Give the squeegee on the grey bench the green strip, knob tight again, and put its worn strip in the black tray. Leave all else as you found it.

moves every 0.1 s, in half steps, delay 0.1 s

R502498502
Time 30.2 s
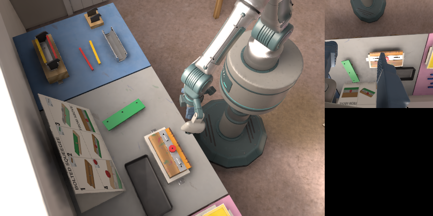C562 R529761379500600500513500401090e584641434

B495498500
B483494500
B468488500
B459485500
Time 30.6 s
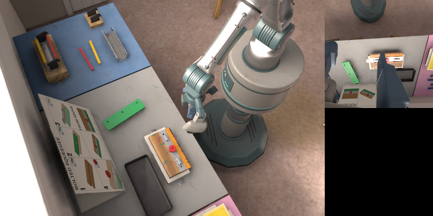C562 R534761382501600501513500401090e590641437

B460485500
B470489500
B485495500
hold
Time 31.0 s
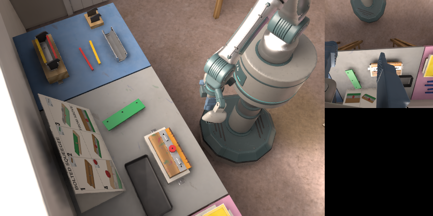C562 R547761389500600500513500401090e602642443

hold
hold
hold
hold
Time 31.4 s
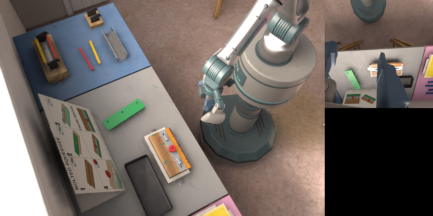C562 R546761388500600500513500401090e602642443

hold
hold
R496500500500510500500
R489504493500524500460
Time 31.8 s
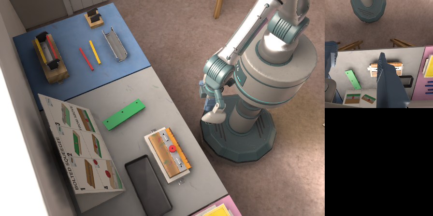C562 R546761388500600500511500401090e601642443

R474512481500546500460
R458520467500568500460
R437532452500586500460
R422542443500594500500
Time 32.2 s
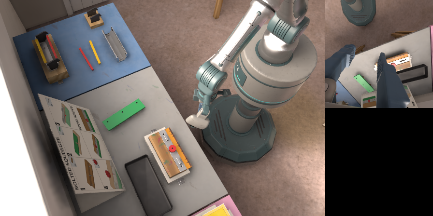C562 R537766381501600501466501406050e593648435

R415550438500594502500
R413554436498592504500
R419562438498590504500
R424570443498588504500
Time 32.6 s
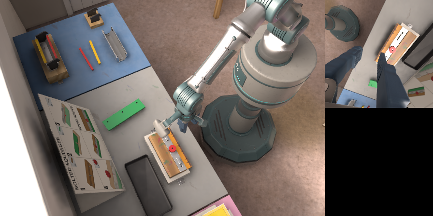C562 R519778368501600500415501448042e579663423

R439574455500574504500
R454570466500558502500
R474552481498536502500
R487534490498516502500
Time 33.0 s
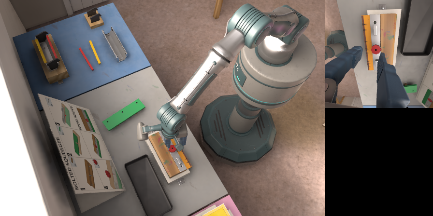C562 R509793360501600501401501489042e569678415

hold
R500502500500502502500
hold
R502498502
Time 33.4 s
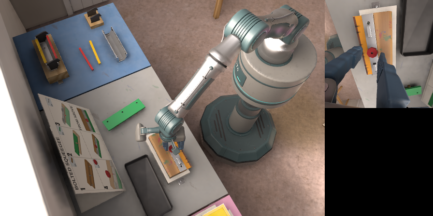C562 R508794359500600500400500492042e568680414

hold
hold
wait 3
R504494504
hold
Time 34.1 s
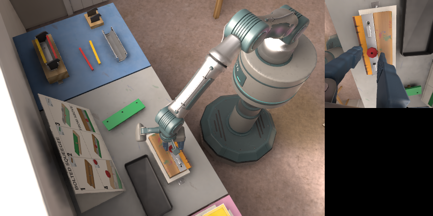C562 R508794359500600500400500492042e569680414

R504494504
hold
hold
R502502502
R504510502
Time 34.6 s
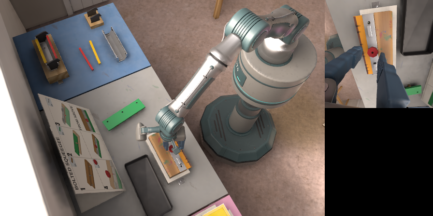C562 R509794359500600500400500492042e569679414

R504518502498498500500
R506524503
R506524503
R506522503
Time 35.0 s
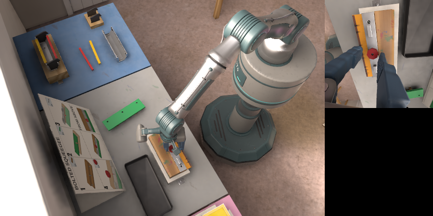C562 R509799360500600500400500491042e568681413

R506514503
R504506502
R504500500
hold
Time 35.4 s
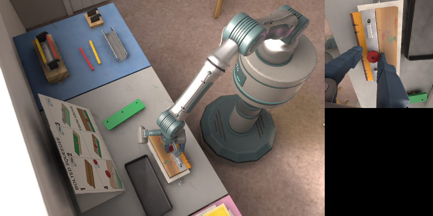C562 R510802360500600500400500491042e567682413

R502498502500500502460
R502496502500500500460
R502496502500500500460
R502496502500500500460
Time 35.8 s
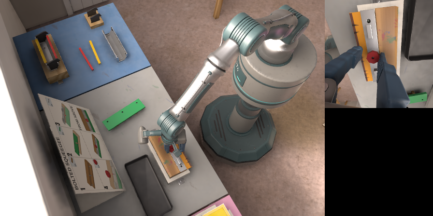C562 R510802359500600500400500491032e568682413

hold
hold
hold
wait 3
R502498496500452500500
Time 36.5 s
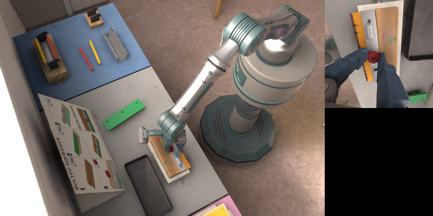C562 R510802359500600500400500491028e568682413

R505496489500406500500
R510498487500384500500
R511498489500382500500
R513496491500382500500
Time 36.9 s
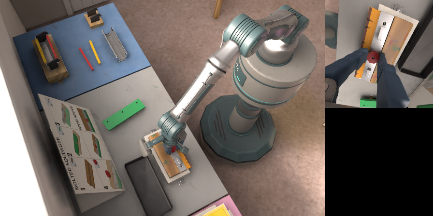C562 R511802357500600500426500433028e568683412

R515496496500382500500
R516496498500382502500
R518496502500382502500
R518498504500384500500
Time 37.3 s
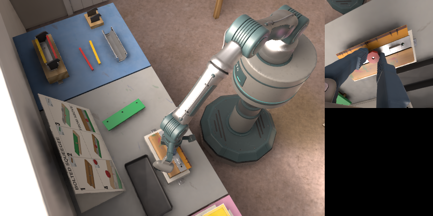C562 R514802356500600499503499400028e570682411

R517498508502384500500
R515498512500382500500
R513498514500382500500
R510498515500382500500
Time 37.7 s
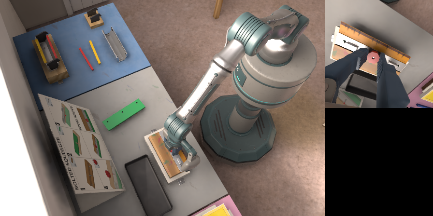C562 R516802357500600499577500436028e571680412

R506498517500382500500
R504498519500382500500
R500498518500384502500
R496498518500384502500
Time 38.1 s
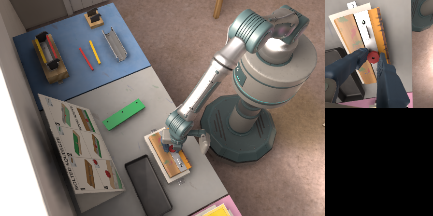C562 R517802360500600500599500516028e571678413

R494498515500382500500
R490498515500382500500
R489498511500382502500
R487498509500382502500
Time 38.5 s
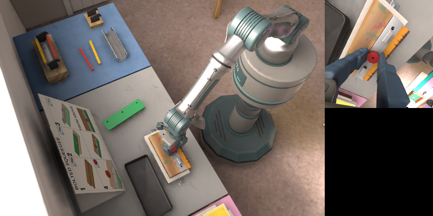C562 R516802363500600500553500585028e570678414

R487498505500384502500
R486498500498384502500
R488498499498390502500
R492498497498428502500
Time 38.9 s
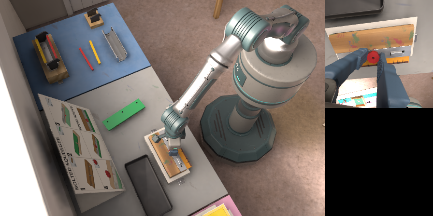C562 R513802363500600501471499596028e569680414

R498498500
hold
hold
R500498500498500500514
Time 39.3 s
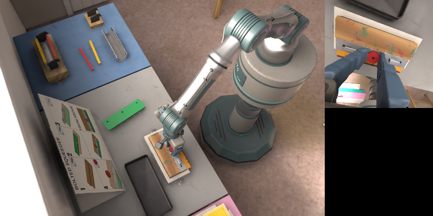C562 R512802363500600501451499587028e568680414

hold
hold
R502498502
hold
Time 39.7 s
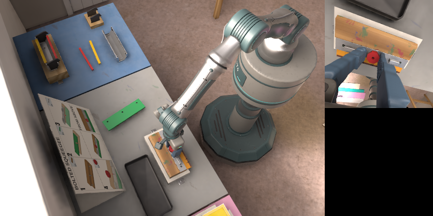C562 R512802363500600500451500587042e568680414

hold
R503494506498514500500
R505492513500536500500
R508490515500564500500
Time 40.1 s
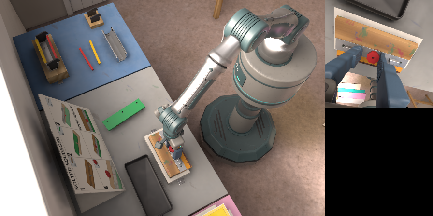C562 R512802363500600499457501591042e569679415

R515488510500592500500
R520490504500610500500
R522492499500616500500
R521496494500618500500
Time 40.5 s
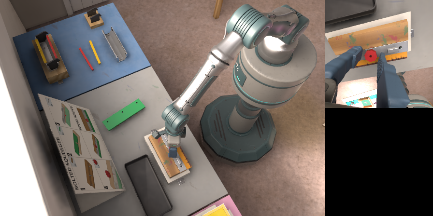C562 R515800365500600500524500597042e571676416

R519498490500616498500
R516498486498616498500
R512498485498616500500
R510496485500616500500
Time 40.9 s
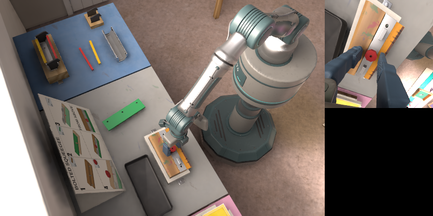C562 R518800362500600500589500547042e572676414

R506496483500616500500
R500498480498616500500
R494498481498616500500
R490496485498616500500
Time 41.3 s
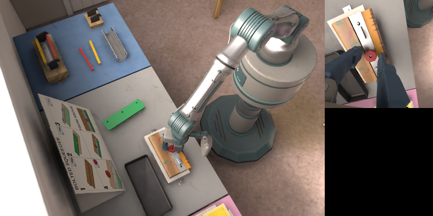C562 R518800358499600500594500465042e572678412

R487496486498616500500
R487498490498616500500
R483496494498618500500
R482496498500618500500
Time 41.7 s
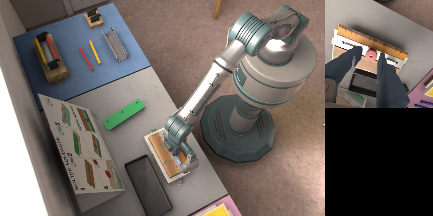C562 R515800355500600500536500407042e571681411

R482496502500616500500
R483498506500616500500
R483496510498616500500
R484496514498616502500
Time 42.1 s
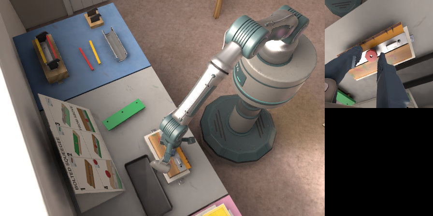C562 R511800355501600500453500412042e568683411

R488496519500616502500
R492498519500616500500
R496502520500616500500
R502506520500602500500
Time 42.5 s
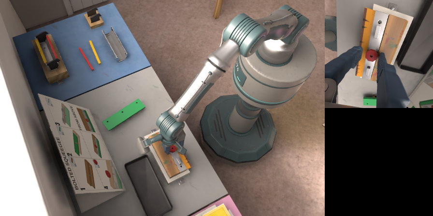C562 R508800358500600499403500476042e567683413

R506506517500580500500
R509502509500552500500
R509500505500524500500
R508498503500506500460
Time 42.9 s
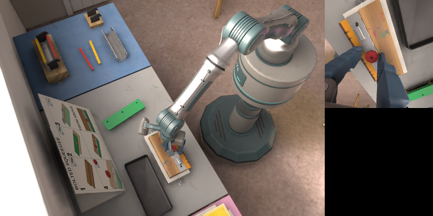C562 R509802361500600499404500527042e568682414

R504496502500500500460
R502496500500498500460
R502498500500498500464
hold
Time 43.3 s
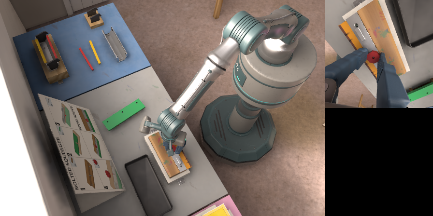C562 R510802361500600500404500527028e568681414

R502498502
hold
hold
R500498496500454500500
R499498490500406500500
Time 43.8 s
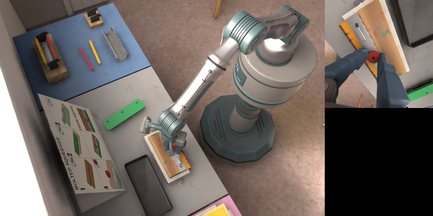C562 R510802360499600499401499516028e568682413

R502498486500384500500
R506498487500384500500
R510498487500384500500
R511498489500384500500
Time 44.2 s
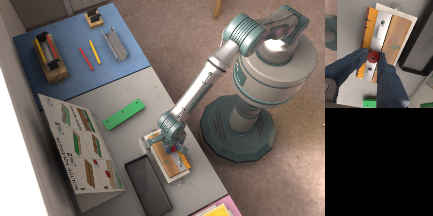C562 R510802357500600499422500437028e568683412

R513496491500384502500
R515496494500384502500
R516498498502384502500
R518498502502384500500
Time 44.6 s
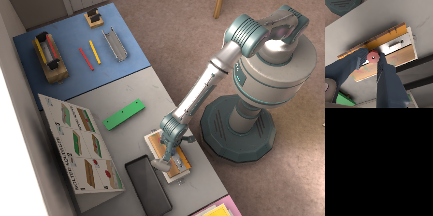C562 R513802356500600499495499400028e569682411

R518498504500384500500
R517498508500382500500
R515498510500382500500
R513498514500384500500
